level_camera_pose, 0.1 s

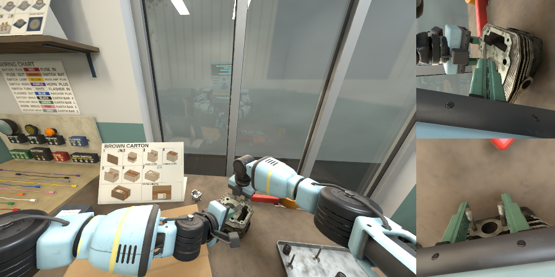R 147 531 482, -1 100 0, 76 1 -65, 47. L 78 435 347, 61 45 65, -30 89 -34, 1. Base. Head -7 23. Camera 569, 0 39 92, 100 0 0
R537633370499600500576501435047 L520609337561545565470589466001 B500500500 E500500

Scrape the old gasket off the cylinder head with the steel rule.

R537633371499600501576501436037 L509613323559552562466585460000 E501500
